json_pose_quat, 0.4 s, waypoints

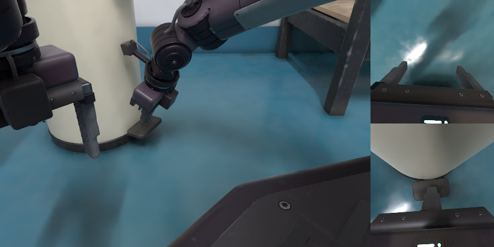R 637 -270 72, 47 -2 -88, 26 -95 16, 0. L 443 18 203, 0 0 -100, 0 -100 0, 110. Camera 174 70 402, 59 -61 -53, -72 -70 0
{"right": {"position": [0.637, -0.270, 0.072], "rotation": [0.047, 0.959, 0.150, 0.236], "gripper": 0.000}, "left": {"position": [0.443, 0.018, 0.203], "rotation": [0.001, -1.000, 0.000, 0.001], "gripper": 0.110}}

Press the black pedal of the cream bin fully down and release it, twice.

{"right": {"position": [0.637, -0.270, 0.063]}}
